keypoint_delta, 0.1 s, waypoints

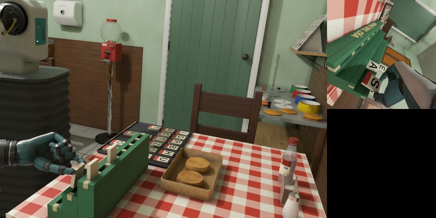R -189 350 629, 94 13 -31, 32 -6 95, 20, tips 15 21 125, 15 67 126, 6 45 62, -10 42 56, -22 41 51. Base. Camera 498, 2 29 96, 100 -7 0

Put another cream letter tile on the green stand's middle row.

R500504500505499515496501486t501519496i502483495m500500500r500499501l501499501 B500500500
